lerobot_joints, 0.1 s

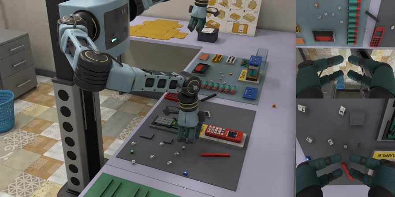R joints 83 50 -102 98 77 -69 -39, 505 -225 841, 12 0 -99, 0 100 0, 13, tips 19 -15 109, 19 14 109, -19 15 109, -19 -14 109. L joints 110 83 -93 122 -75 108 -49, 350 338 1050, -12 0 -99, 0 -100 0, 7, tips 19 12 109, 19 -12 109, -19 -12 109, -19 12 109. Torso joints 690. Base. Camera 713 -1099 1492, -34 81 -48, 92 39 0
{"right_j1.pos": 83.2, "right_j2.pos": 49.9, "right_j3.pos": -101.9, "right_j4.pos": 97.9, "right_j5.pos": 77.4, "right_j6.pos": -69.2, "right_j7.pos": -38.5, "right_grip.pos": 12, "right_thumb_x.pos": 18.6, "right_thumb_y.pos": -14.8, "right_thumb_z.pos": 109.1, "right_index_x.pos": 18.6, "right_index_y.pos": 14.5, "right_index_z.pos": 108.9, "right_middle_x.pos": -18.6, "right_middle_y.pos": 14.5, "right_middle_z.pos": 109.1, "right_ring_x.pos": -18.6, "right_ring_y.pos": -14.3, "right_ring_z.pos": 108.8, "left_j1.pos": 110.0, "left_j2.pos": 83.2, "left_j3.pos": -93.4, "left_j4.pos": 121.7, "left_j5.pos": -74.7, "left_j6.pos": 107.8, "left_j7.pos": -49.1, "left_grip.pos": 7, "left_thumb_x.pos": 18.6, "left_thumb_y.pos": 11.9, "left_thumb_z.pos": 108.9, "left_index_x.pos": 18.6, "left_index_y.pos": -11.6, "left_index_z.pos": 108.7, "left_middle_x.pos": -18.6, "left_middle_y.pos": -11.7, "left_middle_z.pos": 108.7, "left_ring_x.pos": -18.6, "left_ring_y.pos": 11.8, "left_ring_z.pos": 109.0, "t1.pos": 690.1, "forward.pos": 0.0, "left.pos": 0.0, "turn_left.pos": 0.0}

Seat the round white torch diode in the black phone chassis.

{"right_j1.pos": 82.5, "right_j2.pos": 49.8, "right_j3.pos": -102.2, "right_j4.pos": 97.7, "right_j5.pos": 76.8, "right_j6.pos": -68.5, "right_j7.pos": -38.2, "right_grip.pos": 11, "right_thumb_x.pos": 18.6, "right_thumb_y.pos": -14.7, "right_thumb_z.pos": 109.2, "right_index_x.pos": 18.6, "right_index_y.pos": 14.4, "right_index_z.pos": 109.0, "right_middle_x.pos": -18.6, "right_middle_y.pos": 13.6, "right_middle_z.pos": 108.5, "right_ring_x.pos": -18.6, "right_ring_y.pos": -14.0, "right_ring_z.pos": 108.7, "left_j1.pos": 110.0, "left_j2.pos": 83.2, "left_j3.pos": -93.4, "left_j4.pos": 121.7, "left_j5.pos": -74.7, "left_j6.pos": 107.8, "left_j7.pos": -49.1, "left_grip.pos": 7, "left_thumb_x.pos": 18.6, "left_thumb_y.pos": 12.4, "left_thumb_z.pos": 108.9, "left_index_x.pos": 18.6, "left_index_y.pos": -11.7, "left_index_z.pos": 108.8, "left_middle_x.pos": -18.6, "left_middle_y.pos": -11.7, "left_middle_z.pos": 108.9, "left_ring_x.pos": -18.6, "left_ring_y.pos": 12.0, "left_ring_z.pos": 109.1, "t1.pos": 690.1, "forward.pos": 0.0, "left.pos": 0.0, "turn_left.pos": 0.0}
